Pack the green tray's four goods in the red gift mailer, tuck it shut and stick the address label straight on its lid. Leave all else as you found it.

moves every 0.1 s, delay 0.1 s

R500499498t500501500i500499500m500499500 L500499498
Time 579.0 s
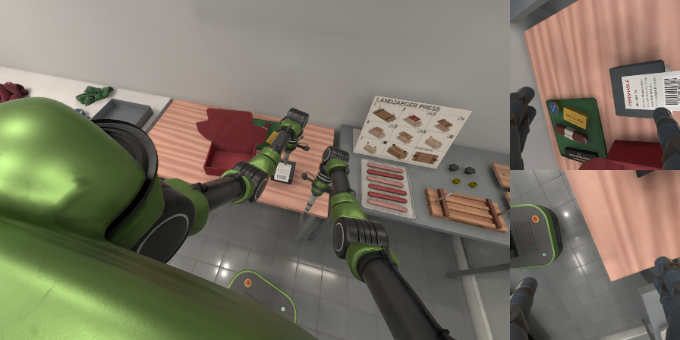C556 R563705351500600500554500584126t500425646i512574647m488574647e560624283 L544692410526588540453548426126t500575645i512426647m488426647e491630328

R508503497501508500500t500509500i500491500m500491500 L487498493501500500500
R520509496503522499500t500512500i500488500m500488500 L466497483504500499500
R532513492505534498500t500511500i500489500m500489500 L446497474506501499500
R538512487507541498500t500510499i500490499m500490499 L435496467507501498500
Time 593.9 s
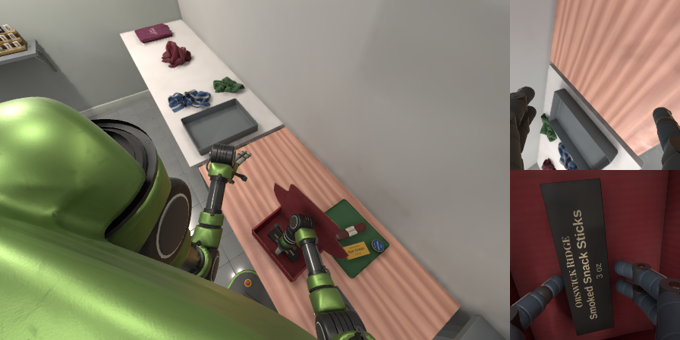C556 R535741308511599510575485564057t500456645i512530647m488530647e549653231 L480686378531575559454566440126t500575645i512426647m488426647e457654273

R526451475508484498500t500504501i500506500
R533455463509481497500t500506501m500505500
R537459454509482495500t500501500i500508500m500508500
R539466447508484494500t500498500i500507500
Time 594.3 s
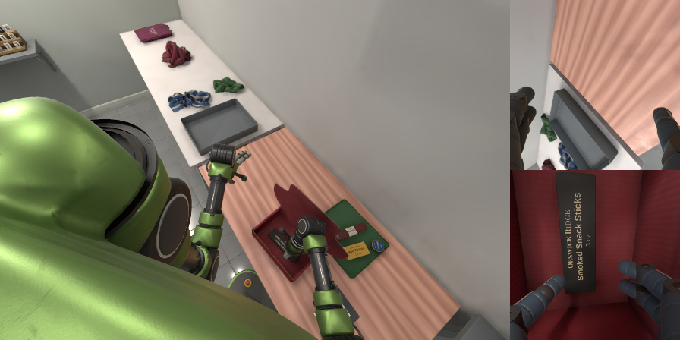C556 R543726301510597521563478574058t500460646i512535647m488535647e550654214 L480686378531575559454566440126t500575645i512426647m488426647e457654273

R541472444506486493500
R543479443504487493500
R546484444503488493500
R550491447501489493500
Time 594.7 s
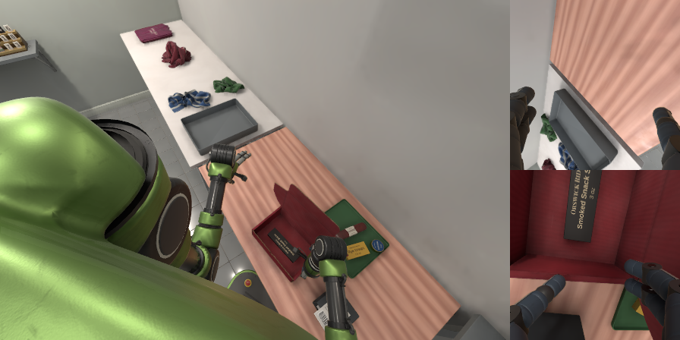C556 R556717284512595529549469581066t500458646i512541647m488541647e547652194 L480686379531575559454566440126t500575645i512426647m488426647e457654274

R555496451499489493500
R560503460496489493500
R564509470494488494500
R567515484491486495500
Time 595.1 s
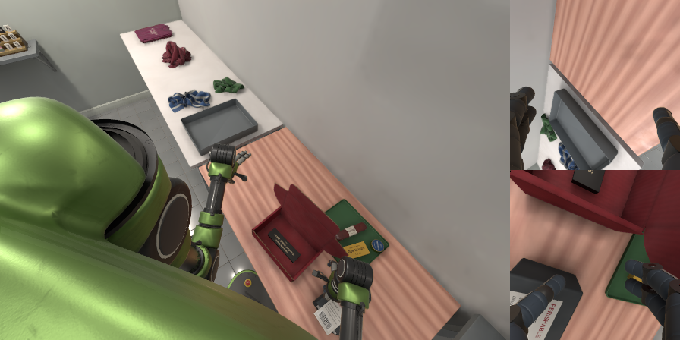C556 R571716271514594531537466586066t500458646i512541647m488541647e540650188 L480686379531575559454566440126t500575645i512426647m488426647e457654274

R569519497489485497500
R567522512487484498500
R564523525487483500500
R558523537487481501500
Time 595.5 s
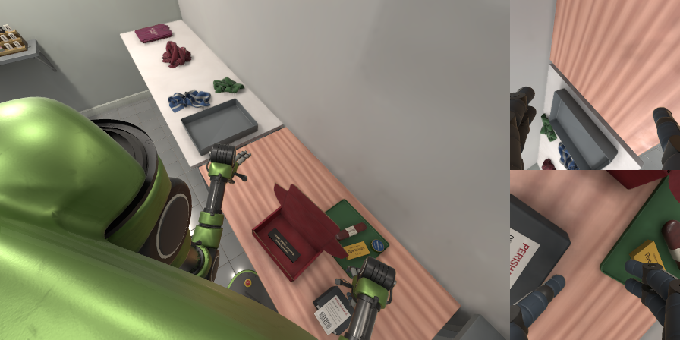C556 R595722269513597522520476595066t500458646i512541647m488541647e544654206 L480686379531575559454566440126t500575645i512426647m488426647e457654274

R552521547487480503500
R542519554487479504500
R533516560488479504500
R520511563490478504500
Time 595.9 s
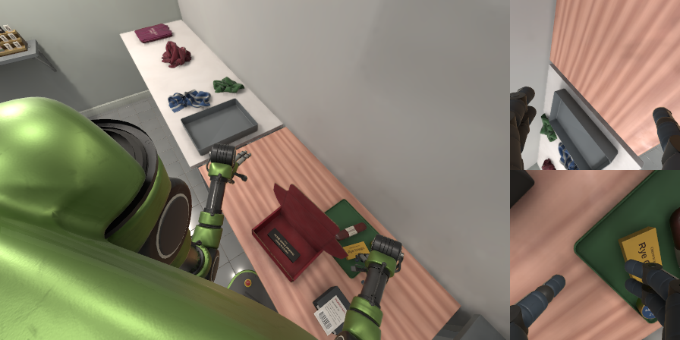C556 R611730283505599510498490600066t500458646i512541647m488541647e561653230 L480686379531575559454566440126t500575645i512426647m488426647e457654274

R509506561492478504500
R501502543495484503500
R499500523
hold
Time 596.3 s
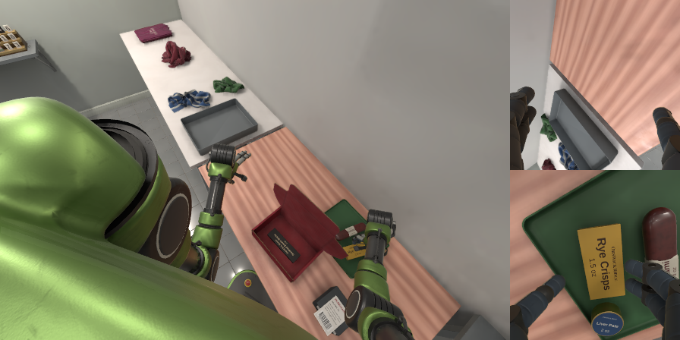C556 R615732301500600501477499597066t500458646i512541647m488541647e569646248 L479686378531575559454566440126t500575645i512426647m488426647e457654273

R499499500500499500500
hold
hold
R500511499
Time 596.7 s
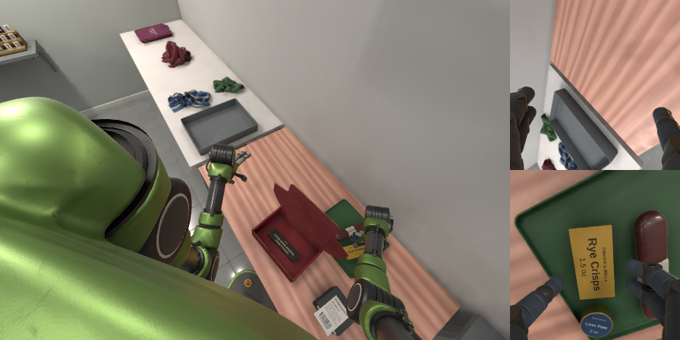C556 R615732302500600501475499597066t500458646i512541647m488541647e570646249 L479686378531575559454566440126t500575645i512426647m488426647e457654274

R500522499501500500500t500504500i500496500m500496500
R499531499t500505500i500495500m500495500
R499531499t500505500m500495500
R499522498t500505500i500495500m500495500
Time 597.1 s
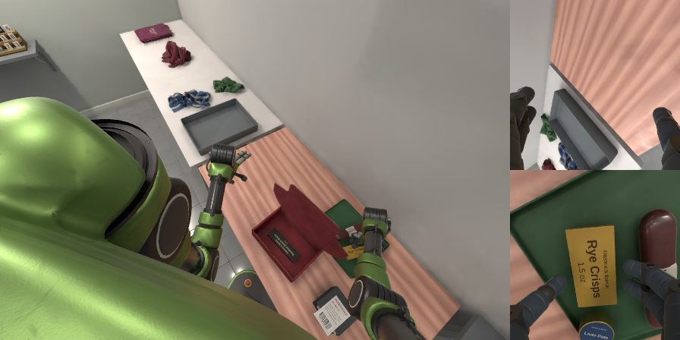C556 R615739302499600501475499597059t500461646i512538647m488538647e572644252 L480686378531575559454566440126t500575645i512426647m488426647e457654273

R499512499t500505500i500495500m500495500
Rt500505500i500495500m500495500
Rt500502500i500499500m500499500
Rt500505499i500497499m500497499
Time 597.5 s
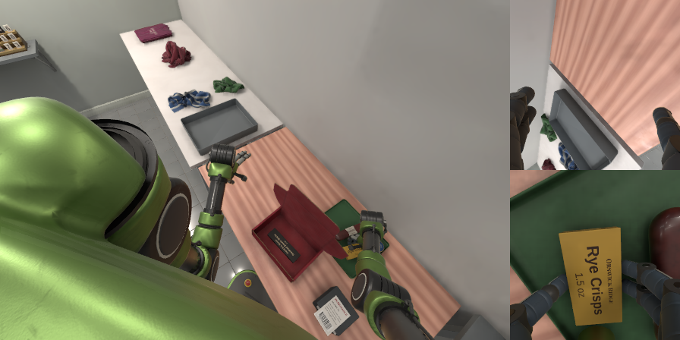C556 R614743302500600502475498597053t500464646i512534647m488534647e573643254 L480686378531575559454566440126t500575645i512426647m488426647e457654273

Rt500506499i500496499m500496499
Rt500507499i500495499m500495499
hold
R500492497501501500500
R501478494501502500500
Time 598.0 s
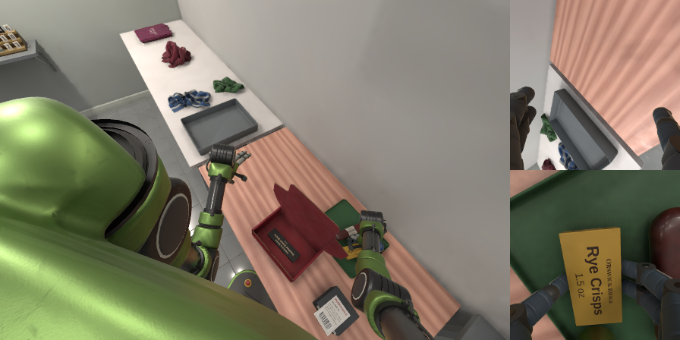C556 R614743302500600501475499597051t500465645i512534647m488534646e573643254 L480686378531575559454566440126t500575645i512426647m488426647e457654273

R503469484503506500500
R503468469506512499500
R497472454509517498500
R487474444511521497500
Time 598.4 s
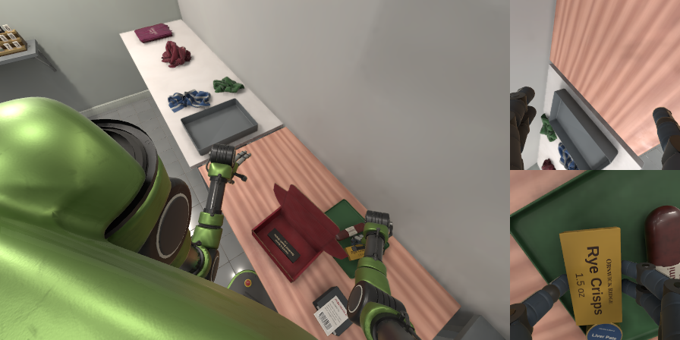C556 R615735297500600505483495598051t500466645i512534647m488534646e567650240 L479686378531575559454566440126t500575645i512426647m488426647e457654273

R475474441512521497500
R464475443511521497500
R455475448511519497500
R448476454510518497500
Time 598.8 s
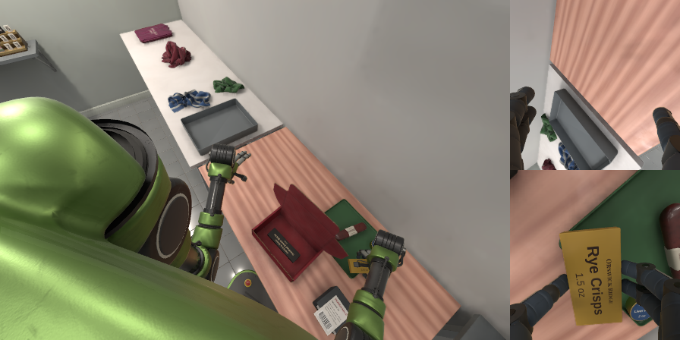C556 R609728282506599516503484599051t500466645i512534647m488534646e555654222 L479686378531575559454566440126t500575645i512426647m488426647e457654274

R442477462510517498500
R437478472510517499500
R434481484509516500500
R432484498508515501500
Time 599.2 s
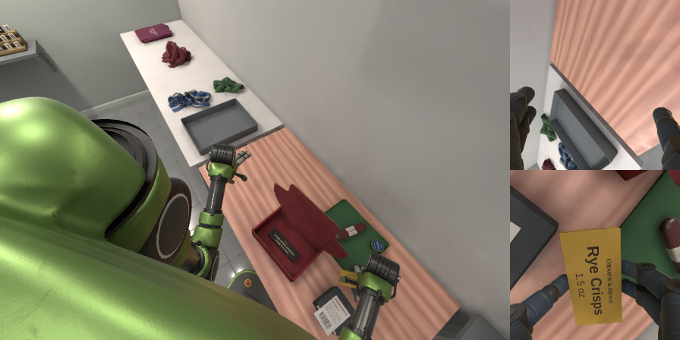C556 R590720268514595527523471593051t500466645i512534647m488534646e538651196 L480686379531575559454566440126t500575645i512426647m488426647e457654274

R433488512506514502500
R436492525505513503500
R440496536503512504500
R445500545502511505500
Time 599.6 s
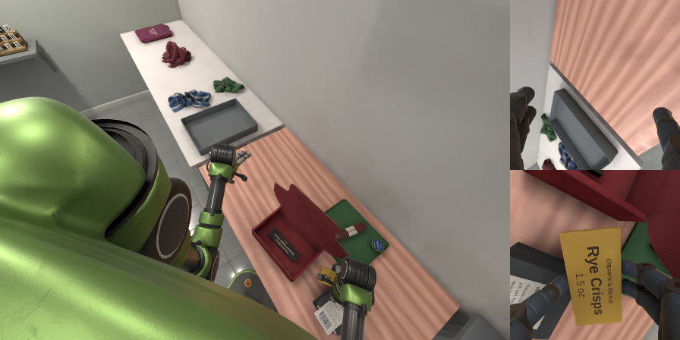C556 R569716273518594530538465586051t500466645i512534647m488534646e544650189 L480686379531575559454566440126t500575645i512426647m488426647e457654274

R448504551500511505500
R452506555499511505500
R453508557498511505500
R455509558497512505500
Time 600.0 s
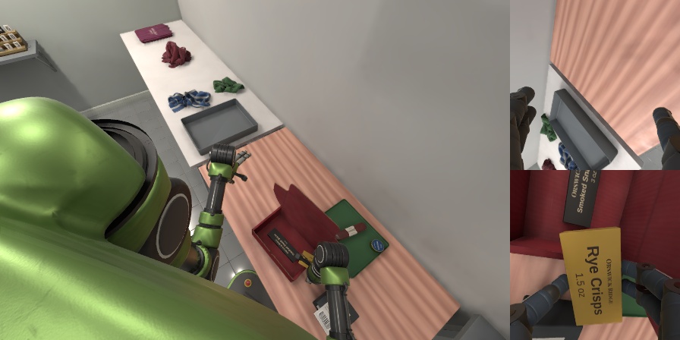C556 R552717288517594528550467580051t500466645i512534647m488534646e550654203 L480686379530575559454566440126t500575645i512426647m488426647e457654274

R455511558497513504500
R455512557496515504500
R453513554496516504500
R451514551495518504500
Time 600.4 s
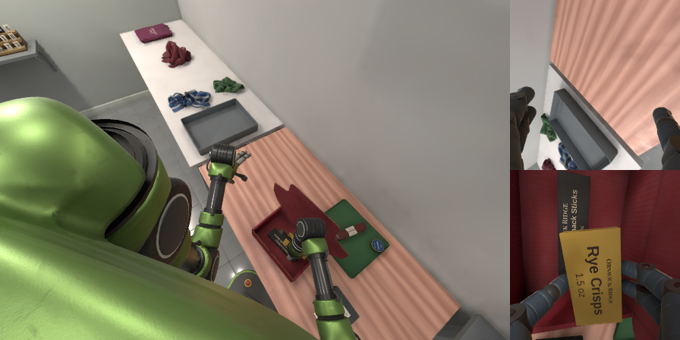C556 R538721307518596522563472573051t500466645i512534647m488534646e549654225 L480686379531575559454566440126t500575645i512426647m488426647e457654274

R457511540496516503500
R472506525
R487502510
hold
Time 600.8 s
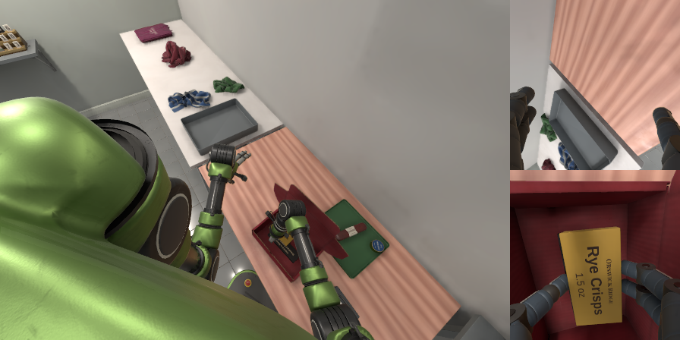C556 R526724319518597514574477563051t500466645i512534647m488534646e546651238 L480686378531575559454566440126t500575645i512426647m488426647e457654273

hold
hold
hold
hold
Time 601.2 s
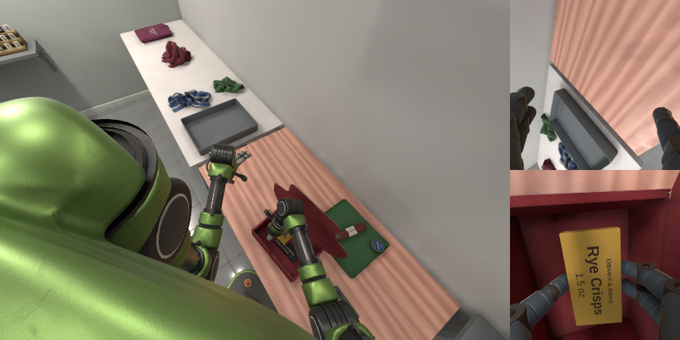C556 R525724319517597515575477562051t500466645i512534647m488534646e546651239 L480686378531575559454566440126t500575645i512426647m488426647e457654274

R499514499498500502500
R498528498497500504500
R498535497496500504500
R499532498497500504500t500504500i500497500m500497500
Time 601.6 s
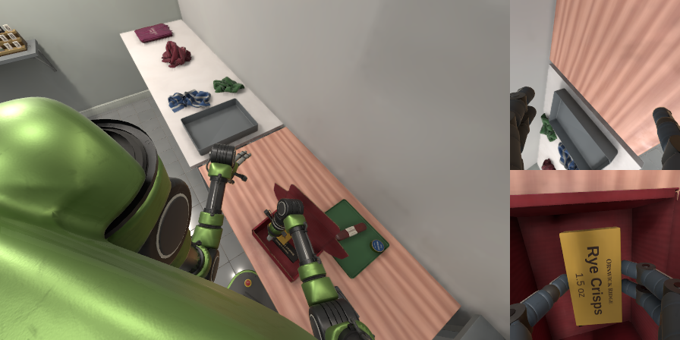C556 R525728319516598513575480563051t500466645i512534647m488534646e546651240 L480686378531575559454566440126t500575645i512426647m488426647e457654273

R500525498t500501500i500499500m500499500
R500518498t500499500i500501500m500501500
R500510498t500498500i500502500m500502500
Rt500497500i500503500m500503500 L500499498
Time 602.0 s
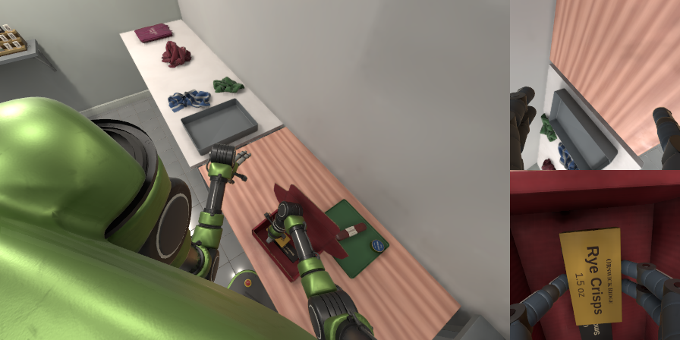C556 R524738319513599510576484563053t500464646i512535647m488535647e545650244 L480686378531575559454566440126t500575645i512426647m488426647e457654273

Rt500497500i500504500m500504500
Ri500503500m500503500
Rt500498500
hold
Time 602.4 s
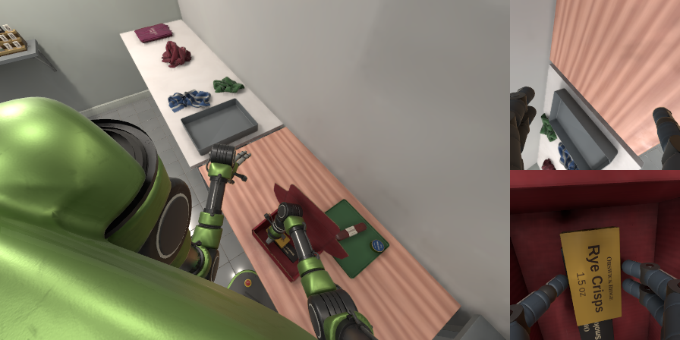C556 R524739319512599510576484563061t500460646i512539647m488539647e545649245 L480686378531575559454566440126t500575645i512426647m488426647e457654273

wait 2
R505482495502497499500
R510466490504492499500
R522454479509483498500
R533454466512475497500
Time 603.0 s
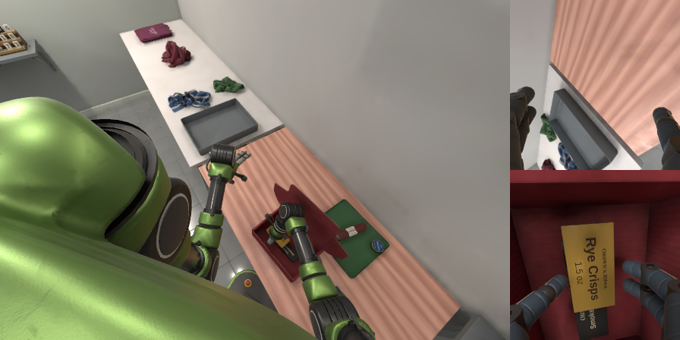C556 R527731316512598515571481568061t500460646i512539647m488539647e547652237 L480686378531575559454566440126t500575645i512426647m488426647e457654273

R541461454512469495500
R545468447511468494500t500497500i500503500m500503500
R546476444508468493500
R547482442506468492500
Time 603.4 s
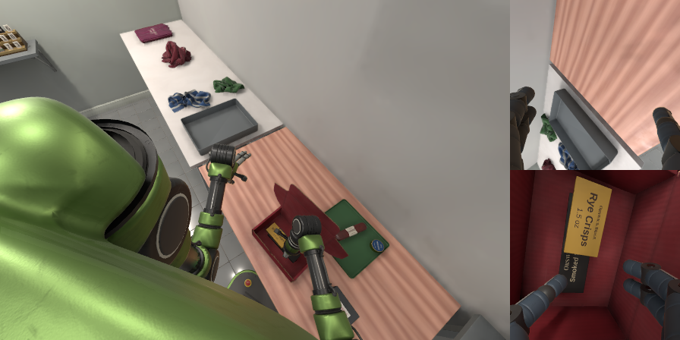C556 R539720304510595530547469583064t500459646i512540647m488540647e550654220 L480686378531575559454566440126t500575645i512426647m488426647e457654274

R547488441503469492500
R548493441501469492500
R550498443499468491500
R552502445497467491500
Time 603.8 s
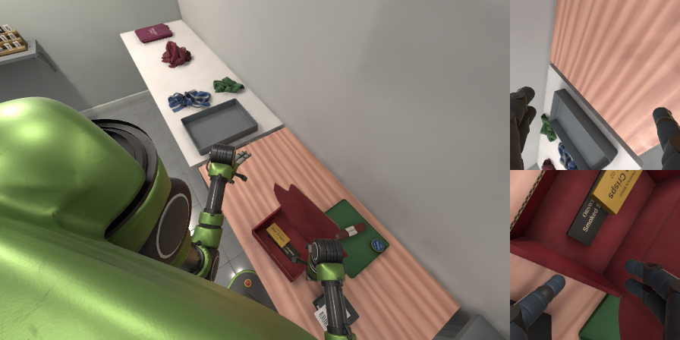C556 R556716284505593537509463592066t500458646i512541647m488541647e549652194 L480686379531575559454566440126t500575645i512426647m488426647e457654274

R556506449495465491500
R558509455492463491500
R561512465491460491500
R563514476489459491500
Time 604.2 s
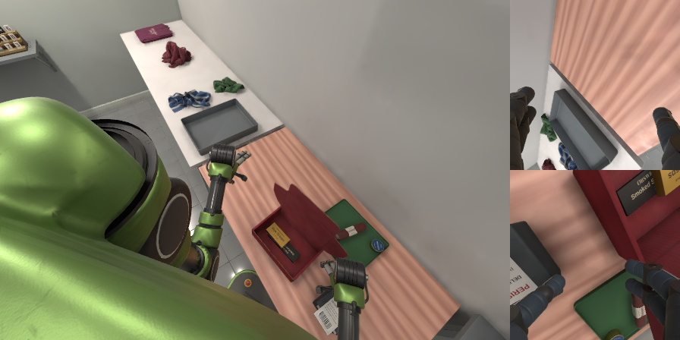C556 R574719270499595532469469590067t500458646i512541647m488541647e540649188 L480686379531575559454566440126t500575645i512426647m488426647e457654274

R565515490488458491500
R566515503488458492500
R566515517488458493500
R565514529489459494500
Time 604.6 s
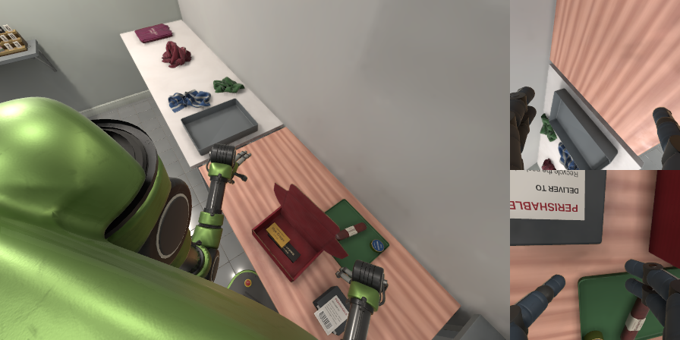C556 R592723268495598520434481572067t500458646i512541647m488541647e538651195 L480686379531575559454566440126t500575645i512426647m488426647e457654274

R563512539491460495500
R560510545492462496500
R558509549494465496500
R556508551495467497500
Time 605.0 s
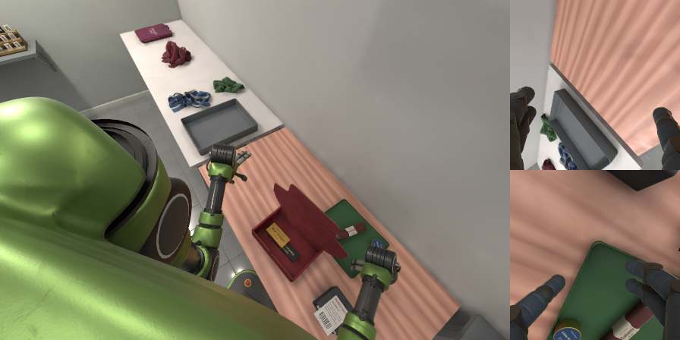C556 R613728282493600506406491534067t500458646i512541647m488541647e551654216 L480686379531575559454566440126t500575645i512426647m488426647e457654274

R554507552497469497500
R553506552498470498500
R554506551499471498500
R552506548500473498500
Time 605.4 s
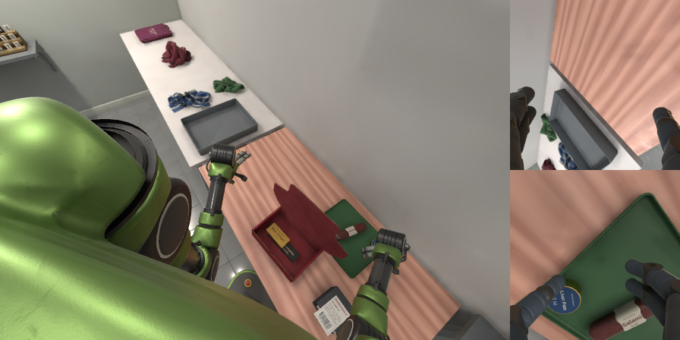C556 R631731298494600500400494501067t500458646i512541647m488541647e564652233 L480686378531575559454566440126t500575645i512426647m488426647e457654273

R538504534500480498500
R521501518
hold
hold
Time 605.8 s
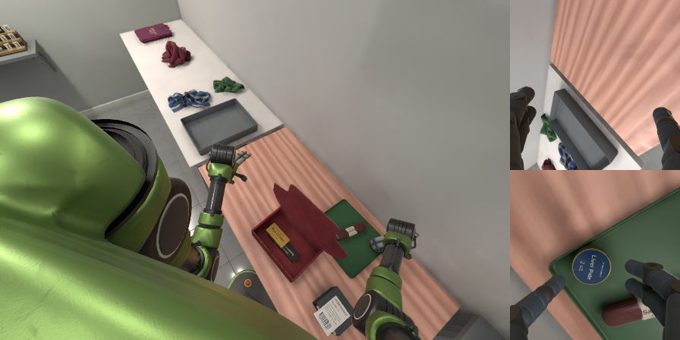C556 R640732307495600498402495483067t500458646i512541647m488541647e572648242 L479686378531575559454566440126t500575645i512426647m488426647e456654273

R499499499501500500500
hold
hold
hold
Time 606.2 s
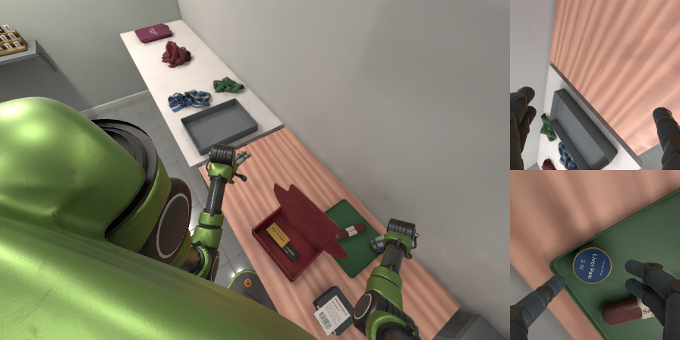C556 R641732307495600499402495483067t500458646i512541647m488541647e573648242 L480686378531575559454566440126t500575645i512426647m488426647e457654273

R500508499
R499516499
R499523499
R499525499t500504500i500496500m500496500
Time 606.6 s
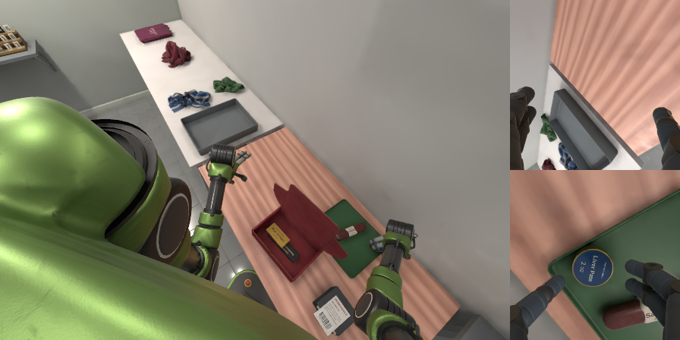C556 R640736307495600499402495483067t500458646i512541647m488541647e574647243 L479686378531575559454566440126t500575645i512426647m488426647e457654273

R500523499t500505500i500495500m500495500
R500520499t500505500i500495500m500495500
R500512499t500505500i500495500m500495500
Rt500505500i500495500m500495500
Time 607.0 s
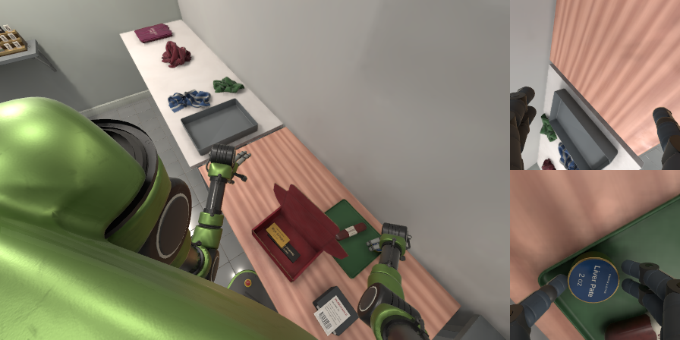C556 R641742307495600499402495483057t500462646i512537647m488537647e576645246 L479686378531575559454566440126t500575645i512426647m488426647e457654273

Rt500505500i500495500m500495500
Rt500505500i500495500m500495500
Rt500501500i500499500m500499500
R499500499t500504499i500497499m500498499
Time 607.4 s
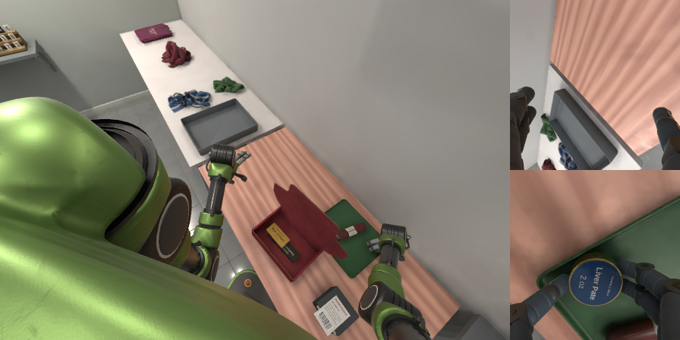C556 R641743307495600499402495483050t500465646i512533647m488533646e577645247 L479686378531575559454566440126t500575645i512426647m488426647e457654273

Rt500508498i500495499m500495499
Rt500510498i500493499m500493499
R497492498500502500500
R492478497500505501500i500492499m500493499
R479469490502513501500
R462470480503524502500
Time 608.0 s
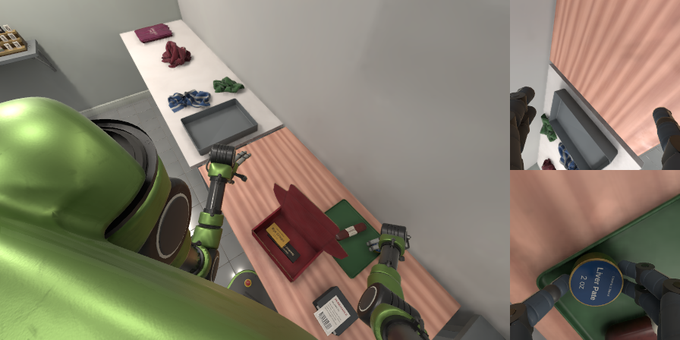C556 R639740306495600499401495486049t500467645i512533647m488532646e573647243 L479686378531575559454566440126t500575645i512426647m488426647e457654273

R449476466505534502500
R445480455506539503500
R447482447506541503500
R450483443507541503500
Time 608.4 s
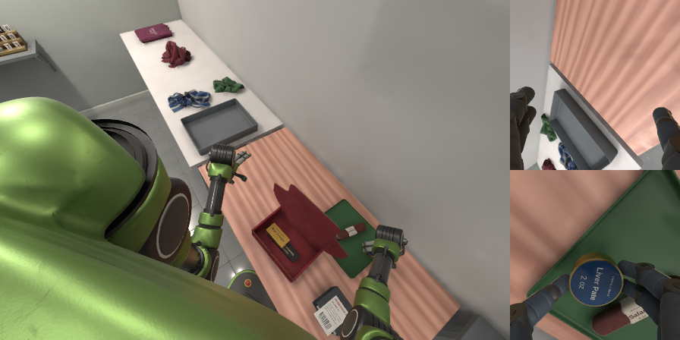C556 R626733299494600506402493516049t500467645i512533647m488532646e562652231 L479686378531575559454566440126t500575645i512426647m488426647e457654273

R451484442507541504500
R451483443507541504500
R448482446508541505500
R445482451508542505500
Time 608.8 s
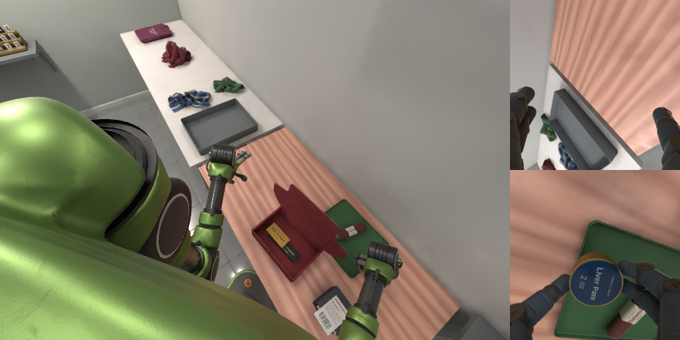C556 R611727281495598517419486556049t500467645i512533647m488532646e548654213 L480686378531575559454566440126t500575645i512426647m488426647e457654274

R440482461509543505500
R437482472509543506500
R433483485509543507500
R431484497508543508500
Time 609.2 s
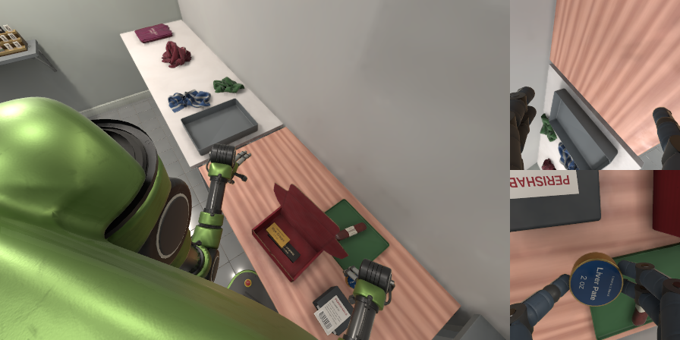C556 R590721268502596529459474588049t500467645i512533647m488532646e537650192 L480686379531575559454566440126t500575645i512426647m488426647e457654274

R430486510507542509500
R431489522506541509500
R434493531504539509500
R436497539502538509500
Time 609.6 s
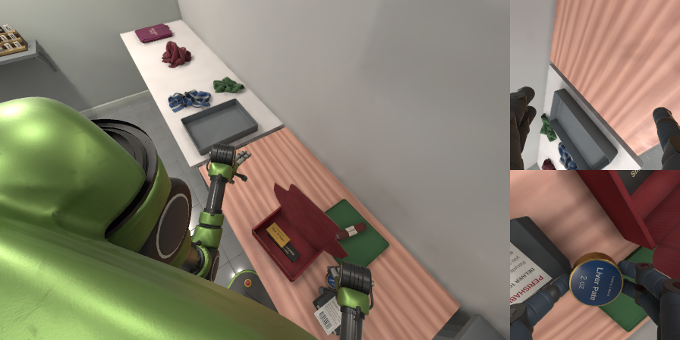C556 R568716271510593535505465593049t500467645i512533647m488532646e544649186 L480686379531575559454566440126t500575645i512426647m488426647e457654274

R440503546500538509500
R443508551498539509500
R451516552495540509500
R461524551492541508500
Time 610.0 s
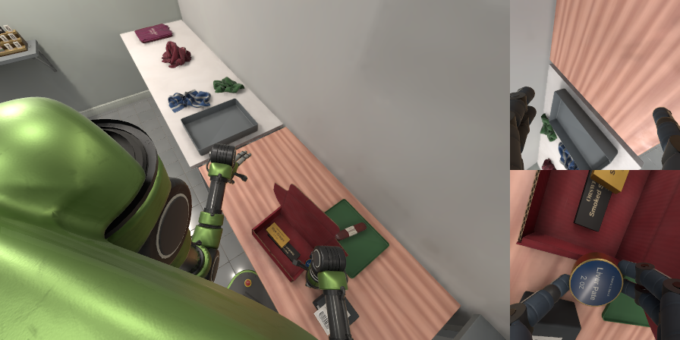C556 R549717286516594529546467582049t500467645i512533647m488532646e551653200 L480686379530575559454566440126t500575645i512426647m488426647e457654274

R473524540491535507500
R485517525493523504500
hold
R498502502
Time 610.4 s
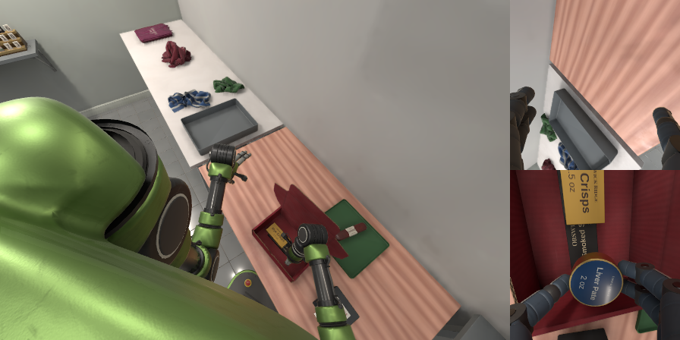C556 R541724297518597514574477563049t500467645i512533647m488532646e550654215 L480686378531575559454566440126t500575645i512426647m488426647e457654273

hold
R500499499501500501500
hold
hold
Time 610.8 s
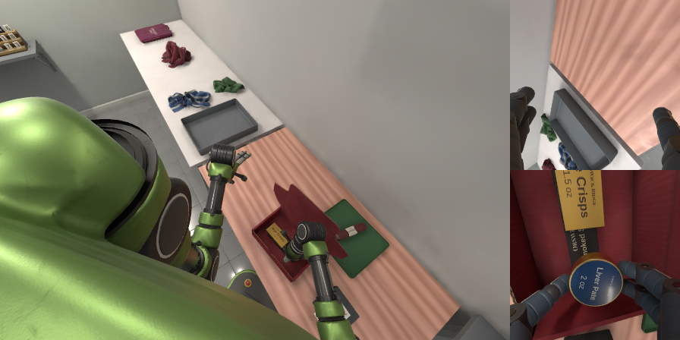C556 R541725298517597514575478562049t500467645i512533647m488532646e550654216 L480686379531575559454566440126t500575645i512426647m488426647e457654274

R500514500498500503500
R500528500496500505500
R501535500496500505500
R500533500497500504500t500507499i500494499m500495499
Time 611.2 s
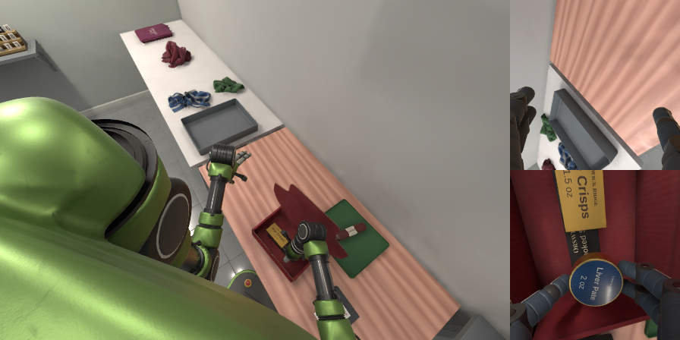C556 R541728298515598512576480562049t500467645i512533647m488532646e550654217 L480686379531575559454566440126t500575645i512426647m488426647e457654274

R500525499t500502500i500498500m500498500
R500518499t500499500i500501500m500501500
Rt500498500i500502500m500502500
R500504499t500497500i500503500m500504500
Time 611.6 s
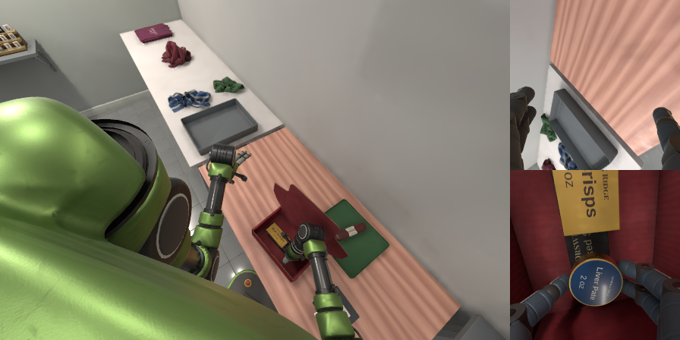C556 R541738298512599510576485563052t500465645i512534647m488533647e550654221 L480686378531575559454566440126t500575645i512426647m488426647e457654273

Rt500497500i500504500
Ri500503500m500503500
hold
Rt500499500
hold
